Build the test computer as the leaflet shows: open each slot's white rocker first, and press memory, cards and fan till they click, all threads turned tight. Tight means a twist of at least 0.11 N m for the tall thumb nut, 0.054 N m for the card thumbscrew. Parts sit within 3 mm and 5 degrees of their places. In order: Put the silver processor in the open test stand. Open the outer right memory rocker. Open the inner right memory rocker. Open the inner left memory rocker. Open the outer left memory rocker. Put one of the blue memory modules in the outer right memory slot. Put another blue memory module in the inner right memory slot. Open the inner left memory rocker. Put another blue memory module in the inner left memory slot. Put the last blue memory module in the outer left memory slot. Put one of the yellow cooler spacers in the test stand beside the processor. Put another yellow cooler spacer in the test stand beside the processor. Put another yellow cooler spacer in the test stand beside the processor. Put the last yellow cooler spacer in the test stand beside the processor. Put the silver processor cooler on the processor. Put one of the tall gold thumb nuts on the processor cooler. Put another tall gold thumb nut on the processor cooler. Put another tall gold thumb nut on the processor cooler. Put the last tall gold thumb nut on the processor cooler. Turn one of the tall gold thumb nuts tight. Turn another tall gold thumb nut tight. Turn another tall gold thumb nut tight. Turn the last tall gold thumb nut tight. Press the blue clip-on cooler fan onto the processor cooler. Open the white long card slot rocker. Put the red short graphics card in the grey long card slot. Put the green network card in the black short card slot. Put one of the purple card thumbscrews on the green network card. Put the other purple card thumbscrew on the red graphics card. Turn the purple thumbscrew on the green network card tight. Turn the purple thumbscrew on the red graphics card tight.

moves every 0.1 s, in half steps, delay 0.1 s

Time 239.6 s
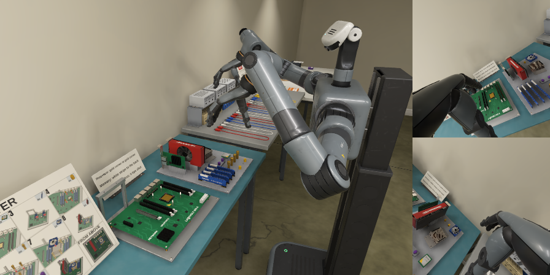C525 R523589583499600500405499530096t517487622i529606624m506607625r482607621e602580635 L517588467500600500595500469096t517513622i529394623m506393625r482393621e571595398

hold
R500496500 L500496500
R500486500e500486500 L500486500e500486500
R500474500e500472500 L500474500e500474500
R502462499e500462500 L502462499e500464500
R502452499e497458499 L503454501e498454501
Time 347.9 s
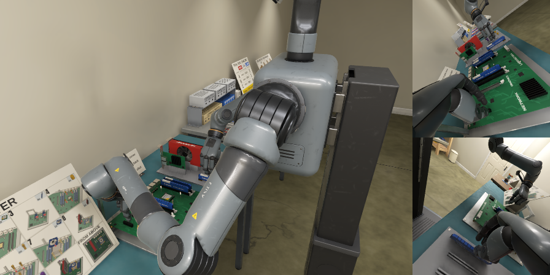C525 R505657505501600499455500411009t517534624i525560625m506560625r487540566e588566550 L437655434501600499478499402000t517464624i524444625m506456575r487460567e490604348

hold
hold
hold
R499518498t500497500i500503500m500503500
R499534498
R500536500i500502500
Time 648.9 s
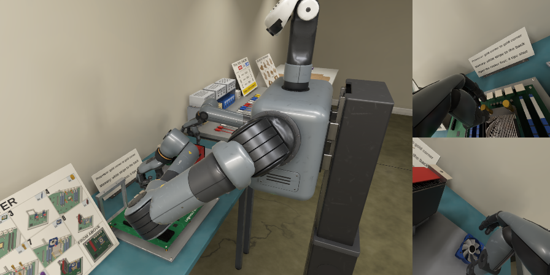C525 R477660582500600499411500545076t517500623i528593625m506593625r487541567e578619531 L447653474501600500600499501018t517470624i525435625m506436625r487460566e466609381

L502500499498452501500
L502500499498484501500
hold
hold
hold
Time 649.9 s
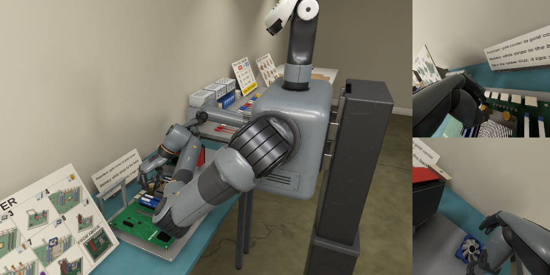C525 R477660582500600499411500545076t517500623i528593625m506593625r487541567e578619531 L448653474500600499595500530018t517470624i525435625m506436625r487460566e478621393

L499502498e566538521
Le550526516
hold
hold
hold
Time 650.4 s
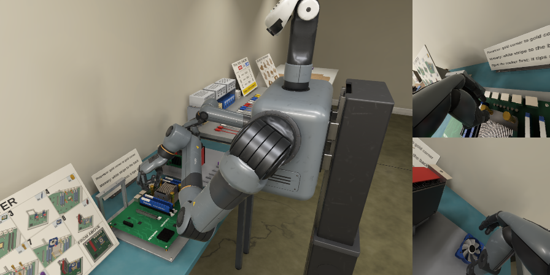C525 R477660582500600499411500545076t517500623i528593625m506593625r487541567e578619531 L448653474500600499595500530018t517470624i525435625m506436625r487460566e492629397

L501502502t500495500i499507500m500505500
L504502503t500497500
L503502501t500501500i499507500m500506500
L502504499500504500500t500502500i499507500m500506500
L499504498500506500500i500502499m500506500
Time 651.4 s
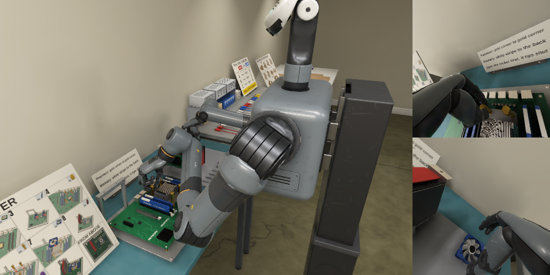C525 R477660582500600499411501545076t517500623i528593625m506593625r487541567e578619531 L448654475500600498600501509006t517467623i524444626m506445625r487460565e491629393

L503500496502606499500t501488496i499510496m500505497r500500497e461480397
L503498496502610499500t501487495i499511496m500506497r500500497
L503500496500610500500t501487496
L502500495499610498500r500500497
L500500496501610497500
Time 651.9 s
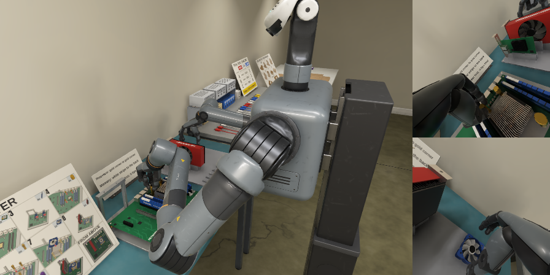C525 R477660582500600499411501545076t517500623i528593625m506593625r487541567e578620531 L448655474499600499561500421005t517466623i524444625m506445624r487460561e480623369

L499500494501610497500
L499500494499610498500r500499498
L497500495499608498500
L497500495499610498500
L496500495499610498500t502488496i499512495r500499499
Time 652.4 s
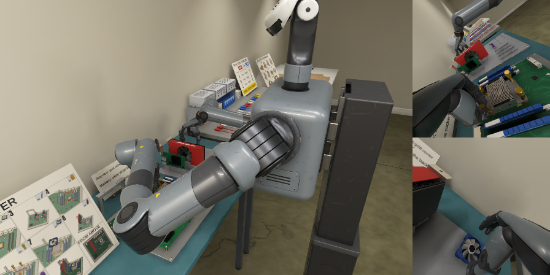C525 R477660582500600499411500545076t517500623i528593625m506593625r487541567e578620531 L448655474499600499463499407005t517466623i524444626m506444624r487459558e464604366

L496500495499610498500
L496498495499610498500
L496498495497610499500r500499499
L496498495497612499500
L495498498498612501500
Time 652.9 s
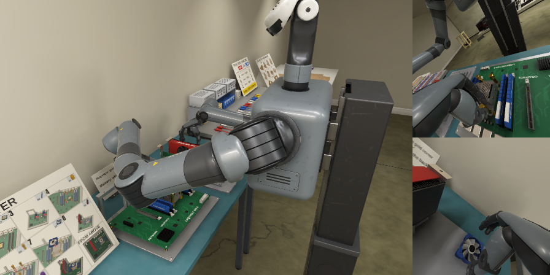C525 R477660582500600499411500545076t517500623i528593625m506593625r487541567e578620531 L447655473500600500401500485005t517466623i524444625m506444624r487458557e459596392

L496498497498608501500e513450596
L497498499498596501500e509436578
L496498500498578501500e510448557
L495496498498544501500m500505498
hold
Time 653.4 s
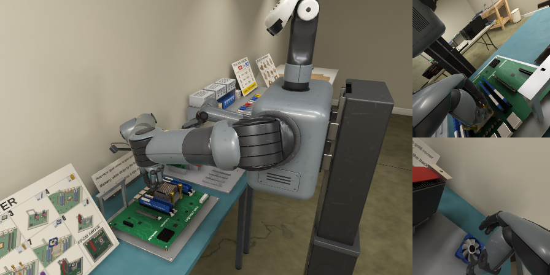C525 R477660582500600499411500545076t517500623i528593625m506593625r487541567e578619531 L447654473501600498425501566005t517466623i524444625m506445624r486457556e462583415

L496498497
L496498497501500502500
hold
hold
L496498497500496500500t502490497i499509497m500504498
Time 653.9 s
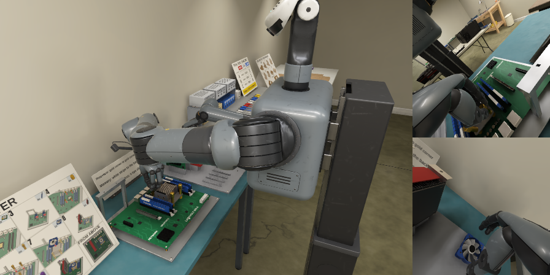C525 R477660582500600499411500545076t517500623i528593625m506593625r487541567e578619531 L447654473500600498427501568005t516466623i524444625m506445625r486457556e462583416

L496498497500494500500t501497499i500503499m500501499
L496496497500492500500t500501500i500499500m500499500
L496494497501488502500t500501500i500499500m500499500
L496494497501482502500t500502500i500498500m500499500
L497496499500470500500t500502500i500498500m500499499e492496488
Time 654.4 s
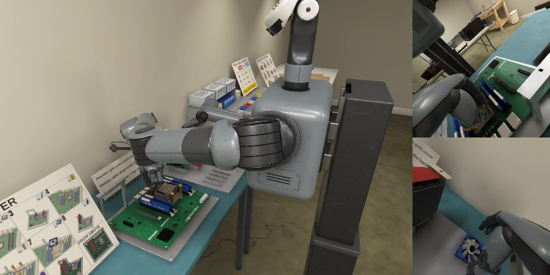C525 R477660582500600499411500545076t517500623i528593625m506593625r487541567e578619531 L447654473500600498422501563009t516468623i524443625m506441625r486457556e462583415

L499498498500436500500t500504500i501494500m500495499r500501502
L499498498501404502500i501493500m500494499r500501505
L501500497500392500500t501501500i500495499m500495499r500501505e471510403
L501500497502388499500m500498500r500501505
L504498500502386499500m500501500r500501505
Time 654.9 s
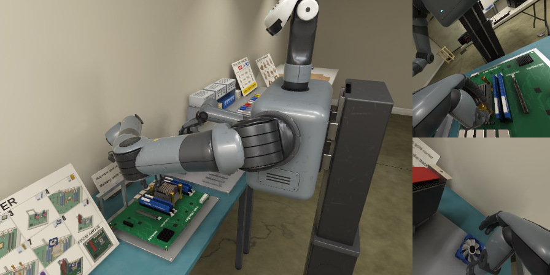C525 R477660582500600499411501545076t517500623i528593625m506593625r487541567e578619531 L446654473499600498400499495019t517471623i525436625m506435624r487459561e456584401

L504498500502388499500r500501505e490500383
L503498501502390499500
L503498501504392498500
L504498500504400500500
L504498500504410500500e513504436
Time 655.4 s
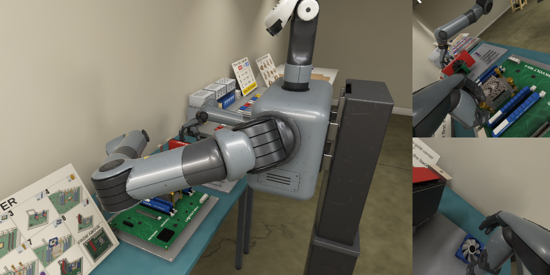C525 R477660582500600499411501545076t517500623i528593625m506593625r487541567e578620531 L447654473499600497452497412019t517471623i525435624m506436624r487460566e454583373

L506498504504414500500e527550447
L504498505504412500500i500501500e536576460
L502496504504410500500
L502496504503402501500
L503496505503394501500
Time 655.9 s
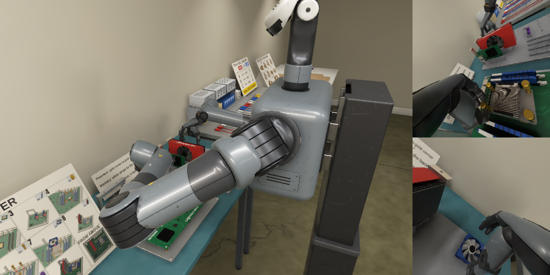C525 R477660582500600499411500545076t517500623i528593625m506593625r487541567e578620531 L447654473500600498532498405019t517471623i525435624m506436624r487460567e460594361

L503496505504390503500
L502498504504388503500
L500498504501386502500e526552590
L499498503501388502500e522534600
L499496503501400502500
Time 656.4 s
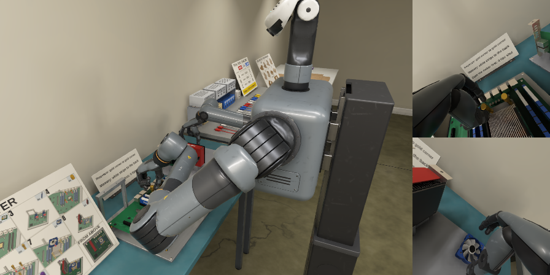C525 R477660582500600499411500545076t517500623i528593625m506593624r487541567e578620531 L447654474500600499598500479018t517471623i525436624m506436624r487460567e470613375

L501498502501414502500
L503498501498446501500
L503498501498478501500
hold
hold
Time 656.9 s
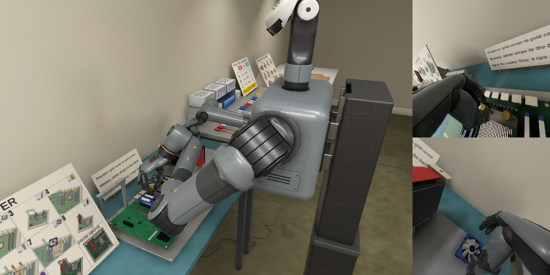C525 R477660582500600499411500545076t517500623i528593625m506593625r487541567e578619531 L448653474499600498595502531018t517471623i525436624m506436624r487460567e476619393

L500502500i500501500m500501500
L501504502t500497500i500504500m500504500
L501504502500502500500m500504500
L500502500500504500500t500497500i500504500m500504500
L500502500502506499500t500497500i500504500m500505500
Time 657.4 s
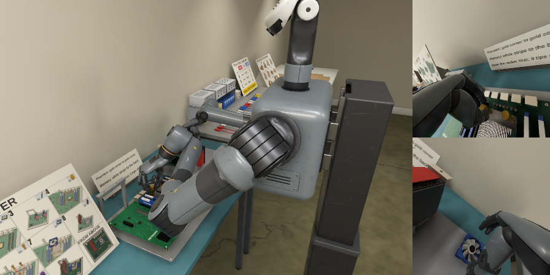C525 R477660582500600499411500545076t517500623i528593625m506593625r487541567e578619531 L448654474499600498595502530013t517469623i525439624m506440624r487460567e476619393

L500500500502510499500t500502500i500504500
L499500498500518500500i500505500m500505500e487492482
L501500497500530500500i500505500m500499500
L502500499500562500500t500496499i500501499m500501499
L502502499500592500500t501489498i500504498m500503498r500500498e466466412
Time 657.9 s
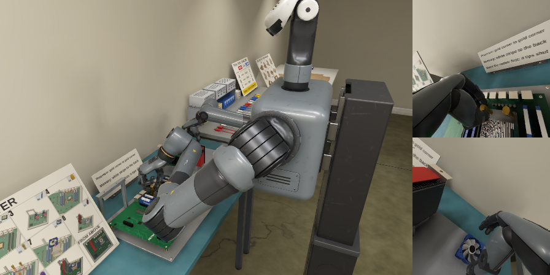C525 R477660582500600499411501545076t517500623i528593625m506593625r487541567e578620531 L447654474499600499600501510010t517470623i524443625m506443625r487460567e474617388

L503500496499606498500t501484496i500506497m500507497r500500497
L502498495501610497500i499507497e468442407
L500500496501612497500i499509497m500507497r500500497
L500500496501610497500r500500497
L500500496502604499500
